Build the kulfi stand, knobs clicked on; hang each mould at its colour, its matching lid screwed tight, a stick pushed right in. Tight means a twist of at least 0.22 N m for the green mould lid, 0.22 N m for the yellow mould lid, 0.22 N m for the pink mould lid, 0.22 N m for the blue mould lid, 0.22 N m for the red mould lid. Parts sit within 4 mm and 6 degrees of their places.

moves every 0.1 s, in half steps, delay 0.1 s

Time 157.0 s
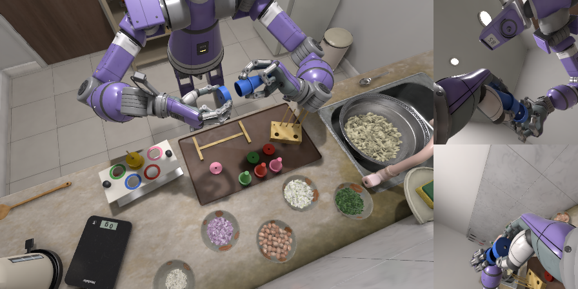C564 R502614340586499551550509414042t515518624i524574625m506575625r490543556e395651373 L519614350412497454529575440033t515478624i524430625m506429625r490457556e585654422

hold
Rt504531491i497482496m500484496r500501500
R502500501
R508500507498502499500 L499500502498498503500
R515500513497502501500 L498498503497496505500
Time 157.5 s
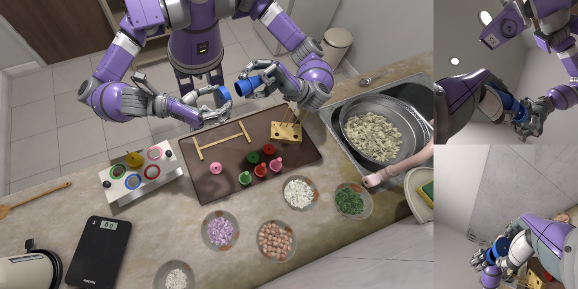C564 R502614340586499551550509414042t516518624i524575625m506575625r490543555e395651373 L519614350412497454529574440033t515478624i524430625m506429625r490457556e585654422

R524500518
R531500518
R526500515
R519500511t501532491m500485495
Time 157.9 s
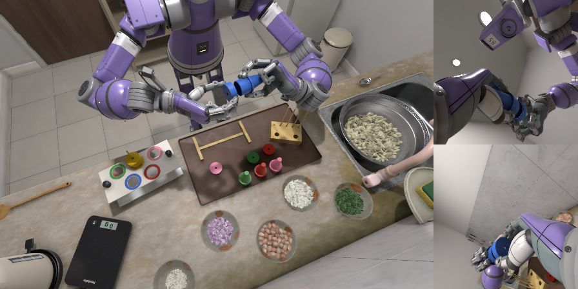C564 R507614343587500550550508414042t516518624i524575625m506575625r490544555e396650372 L519614350412494452528574439033t515478624i524430625m506429625r490457556e585656423

R514500508 L500500500
R512500507502500501500 L500500500498500499500
R507500504507500504500 L500500500486500492500
R502502501513500510500 L500500500472500484500
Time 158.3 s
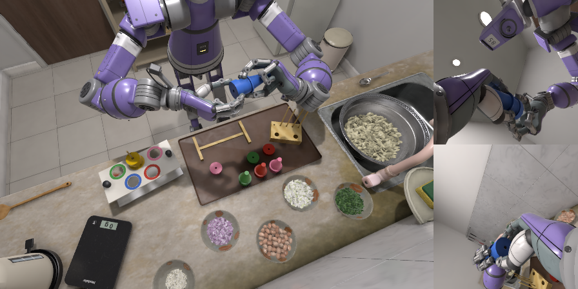C564 R510614345587500550550509414042t515518624i524574625m506575625r490544556e398650371 L519614350412494452528574439033t515478624i524430625m506430625r490457556e585656422

R500502500520500514500 L498500499457500475500
R500500500528500516500 L498500499444500468500
R502500501531500518500 L501498498438502464500
R502500501533500519500e503468488 L501498498436502463500
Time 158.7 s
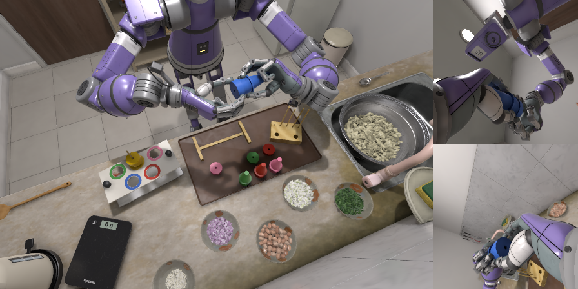C564 R511614345587501550548525416042t514517624i524574625m506575625r490544556e398646369 L519614350412495453539547421033t516478624i524430625m506430625r490457556e584650418

R500500500531500518500 L500498500440500463500
R499500502531498518500 L498498499439500462500
R502500501531498518500 L500500500438500464500
R502500501530500520500 L500498500438500464500
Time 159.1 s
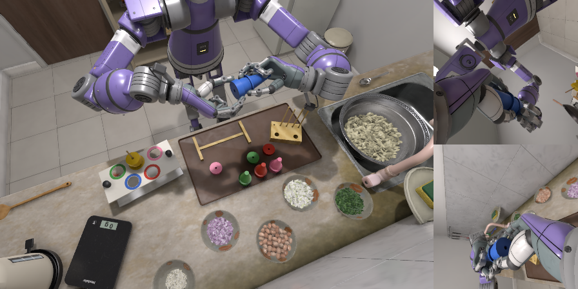C564 R511614346587500550543551425042t514518624i524574625m506575625r490544556e399641367 L519614350410498456544495410033t516478624i524430625m506430625r490457556e584641413

R502500501530500520500 L500498500438500464500
R502500501531500518500 L500498500438500464500
R500500500529500517500 L500498500439498465500t500470490
R500500500531500518500 L500498500438498464500
